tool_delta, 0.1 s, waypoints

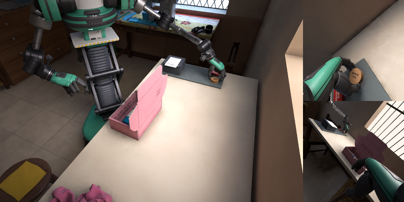R -355 571 708, 25 97 2, 97 -25 0, 60, tips 15 9 125, 24 84 126, 6 85 126, -10 41 67, -22 40 60. L 398 673 972, 0 100 0, -91 0 42, 43, tips 15 -19 124, 24 -79 125, 6 -76 125, -10 -41 57, -21 -40 52. Base. Camera 697, 0 66 75, 100 0 0

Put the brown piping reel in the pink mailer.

R499500500500500500501t500500500i500500500m500500500r500500501l500500500 L500500492500500500485t501486497i499509499m500506499r500500499l500500500 B500500500
